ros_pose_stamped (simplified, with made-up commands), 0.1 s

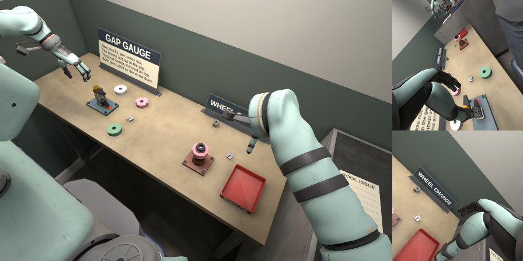R 485 -280 1095, 0 0 -100, 100 0 0, 81, tips 13 -10 103, 18 89 104, 3 90 105. L 407 391 1011, 0 0 -100, -41 91 0, 49, tips 12 -9 105, 18 -70 106, 4 -70 105. Base. Camera 111 -298 1507, 55 30 -78, 56 -83 8
right_pose: {position: {x: 0.4847, y: -0.2795, z: 1.0946}, orientation: {x: -0.707, y: -0.707, z: 0.001, w: 0.001}}
right_gripper: {position: 0.0806}
right_thumb: {thumb_x: 0.0126, thumb_y: -0.0103, thumb_z: 0.1033}
right_index: {index_x: 0.0178, index_y: 0.0890, index_z: 0.1043}
right_middle: {middle_x: 0.0034, middle_y: 0.0896, middle_z: 0.1053}
left_pose: {position: {x: 0.4075, y: 0.3914, z: 1.0106}, orientation: {x: -0.210, y: 0.978, z: 0.001, w: 0.002}}
left_gripper: {position: 0.0490}
left_thumb: {thumb_x: 0.0124, thumb_y: -0.0086, thumb_z: 0.1046}
left_index: {index_x: 0.0178, index_y: -0.0700, index_z: 0.1058}
left_middle: {middle_x: 0.0036, middle_y: -0.0705, middle_z: 0.1052}
base: {forward: 0.0000, left: 0.0000, turn_left: 0.000}

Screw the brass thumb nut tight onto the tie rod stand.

right_pose: {position: {x: 0.4854, y: -0.2793, z: 1.0944}, orientation: {x: -0.707, y: -0.707, z: 0.000, w: 0.001}}
left_pose: {position: {x: 0.3988, y: 0.3919, z: 1.0190}, orientation: {x: -0.210, y: 0.978, z: 0.002, w: 0.001}}
left_gripper: {position: 0.0495}
left_thumb: {thumb_x: 0.0125, thumb_y: -0.0083, thumb_z: 0.1046}
left_index: {index_x: 0.0177, index_y: -0.0702, index_z: 0.1058}
left_middle: {middle_x: 0.0034, middle_y: -0.0711, middle_z: 0.1052}
